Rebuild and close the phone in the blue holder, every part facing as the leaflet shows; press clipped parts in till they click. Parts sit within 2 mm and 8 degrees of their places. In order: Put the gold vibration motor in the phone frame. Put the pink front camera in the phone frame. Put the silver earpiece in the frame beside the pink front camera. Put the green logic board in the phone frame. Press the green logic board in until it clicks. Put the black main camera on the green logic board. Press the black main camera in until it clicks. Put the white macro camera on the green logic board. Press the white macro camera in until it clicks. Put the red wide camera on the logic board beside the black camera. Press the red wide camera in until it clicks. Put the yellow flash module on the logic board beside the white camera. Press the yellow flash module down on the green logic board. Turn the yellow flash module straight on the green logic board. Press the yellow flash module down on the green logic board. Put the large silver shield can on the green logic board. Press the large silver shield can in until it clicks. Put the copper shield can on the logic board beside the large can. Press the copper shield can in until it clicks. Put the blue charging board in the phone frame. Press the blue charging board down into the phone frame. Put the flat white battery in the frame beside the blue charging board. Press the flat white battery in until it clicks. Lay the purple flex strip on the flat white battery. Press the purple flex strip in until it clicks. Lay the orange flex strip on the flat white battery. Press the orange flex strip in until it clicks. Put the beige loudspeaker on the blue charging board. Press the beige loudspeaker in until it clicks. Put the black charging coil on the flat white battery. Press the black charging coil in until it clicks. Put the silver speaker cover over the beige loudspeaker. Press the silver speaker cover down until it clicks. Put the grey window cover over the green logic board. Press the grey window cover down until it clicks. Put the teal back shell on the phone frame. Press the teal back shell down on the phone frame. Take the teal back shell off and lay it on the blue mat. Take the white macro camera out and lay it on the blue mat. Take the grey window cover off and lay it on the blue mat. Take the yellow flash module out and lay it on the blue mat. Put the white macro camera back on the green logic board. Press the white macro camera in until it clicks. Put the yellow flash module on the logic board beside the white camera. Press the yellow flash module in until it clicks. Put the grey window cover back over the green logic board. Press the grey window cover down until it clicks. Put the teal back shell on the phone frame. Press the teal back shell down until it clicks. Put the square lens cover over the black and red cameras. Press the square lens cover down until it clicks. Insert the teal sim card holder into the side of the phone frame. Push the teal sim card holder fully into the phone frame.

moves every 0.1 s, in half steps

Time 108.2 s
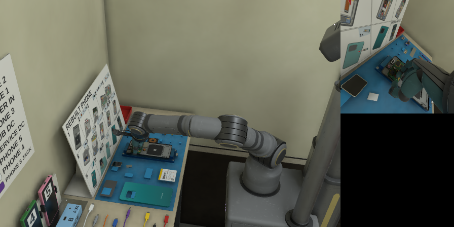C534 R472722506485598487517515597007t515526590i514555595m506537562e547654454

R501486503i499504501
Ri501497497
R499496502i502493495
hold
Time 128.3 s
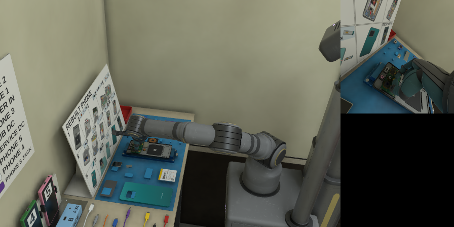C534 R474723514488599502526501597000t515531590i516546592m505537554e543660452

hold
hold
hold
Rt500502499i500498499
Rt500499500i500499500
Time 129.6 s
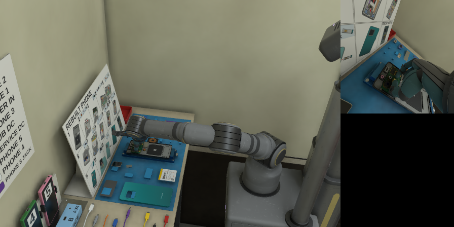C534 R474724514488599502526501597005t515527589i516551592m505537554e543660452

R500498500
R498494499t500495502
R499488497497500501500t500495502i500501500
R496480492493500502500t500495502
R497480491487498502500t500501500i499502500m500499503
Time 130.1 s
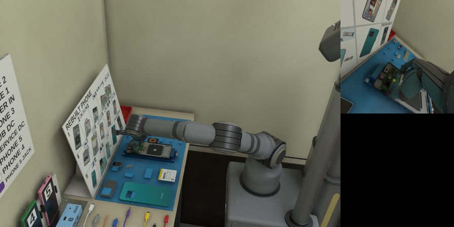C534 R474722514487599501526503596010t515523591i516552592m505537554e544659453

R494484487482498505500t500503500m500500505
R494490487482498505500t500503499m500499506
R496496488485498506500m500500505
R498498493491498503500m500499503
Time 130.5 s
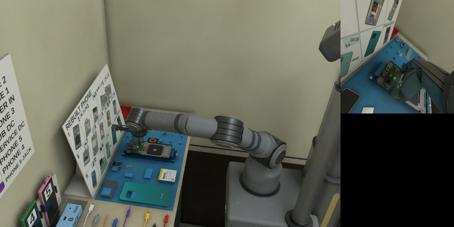C534 R472720511485598491525513596007t515525591i515553592m505536560e545656455

Rt500501500m500500502
hold
hold
R500508500
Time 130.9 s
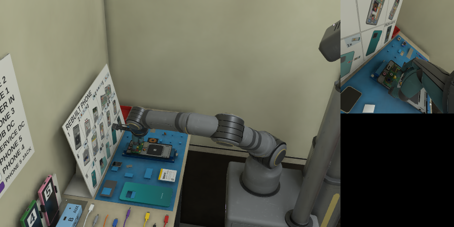C534 R472720510484598488524515596006t515526591i515553592m505536562e545655456

R500514500500498500500
R500516500
R499510502500498500500
R499508502
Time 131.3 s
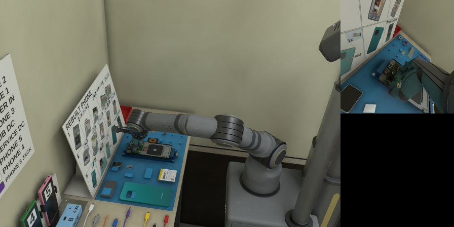C534 R472722510485598488523515596006t515526591i515553592m505536562e545656456

R499508502
R502508501
R500510500e496508492
hold
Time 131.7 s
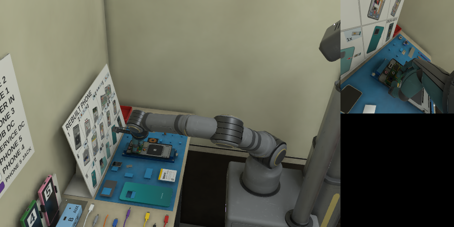C534 R472723510484598489523515596006t515526591i515552590m505536562e544656455

hold
hold
R501514498
R499520497i500502502
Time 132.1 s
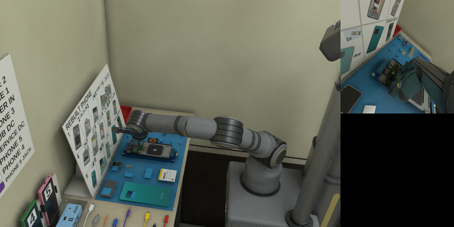C534 R472723511484598489523514596005t515526591i515551590m505536562e544657455

R499526497i499502503
R497530495i499503504
Ri499504505
hold
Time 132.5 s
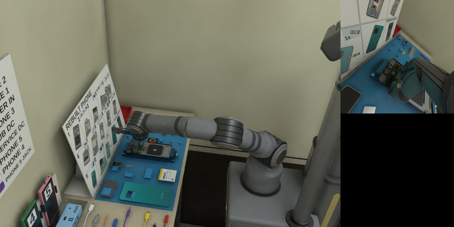C534 R473724511484598490523514596006t515525590i516550588m505536562e544657454

R498528493t499501501i498505507
R498526493i498506507
R497516495i498507508m500500501
R497506495
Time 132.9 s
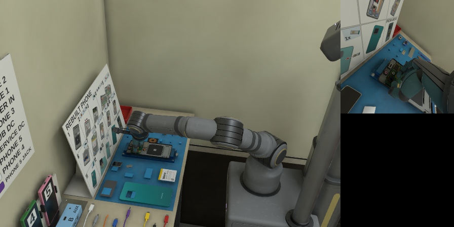C534 R472724511484598490523514596005t515526590i515550590m505536562e544657454

R499496496i497508508
R499490497i498508507
R500484500i498507505
R501482503
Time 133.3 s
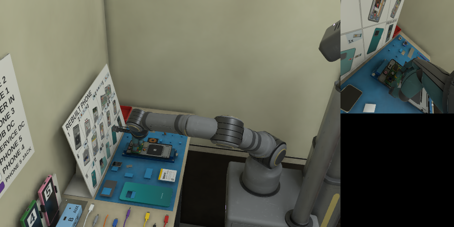C534 R472722510485598489523515596007t514526591i514556596m505536563e545656455

R501484503i499503500
Ri501496496
Ri501494495
Ri501495496
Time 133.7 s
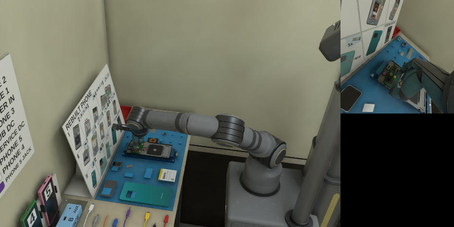C534 R472720510485598488523515596007t514526591i514554593m505536563e545655455

hold
R500500500
R497500495501494498500t501500499i501496498m500500499
R496500488503488499500i500499500m500501500
R490502478506480500500t501501499i501497499m500500499
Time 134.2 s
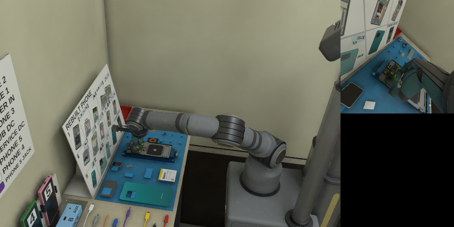C534 R472720509486598489519514597005t515527590i515551592m505537562e545655455

R488504471508472501500t500500501i500501500m500500501
R486506466509468499500t500500501
R487506464511464499500
R487512462511464499500
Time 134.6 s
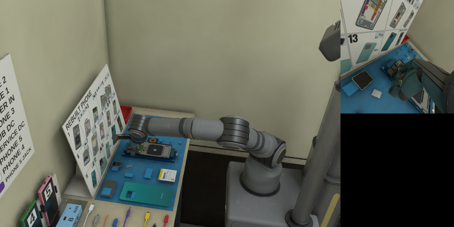C534 R470721503488599492499508600005t515527591i515552591m505536563e548654452

R487516462510466501500
R488520467508470501500
R490522473508474502500
R495522484506482502500
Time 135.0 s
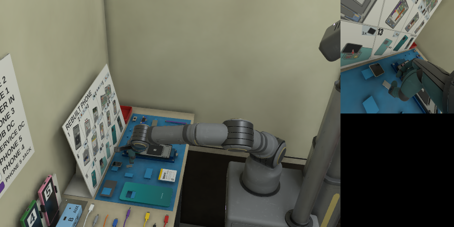C534 R468724497489599495482503598005t515527591i515552591m505536563e551654449

R497520491504490501500
R499516497
R498510499500498500500
R500506500
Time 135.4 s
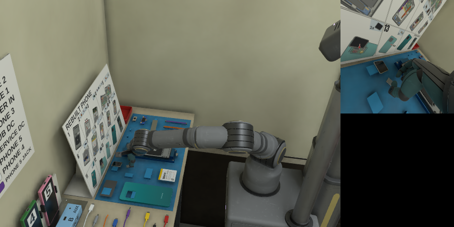C534 R467727496488599496477501597005t515527591i515552591m505536563e551655447

hold
hold
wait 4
R490506499
R484514497
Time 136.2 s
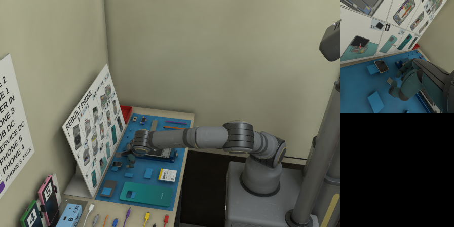C534 R467728496488599496477501597005t515527591i515552591m505536563e551655447

R484518499
R491516501
R497512501
R500508500
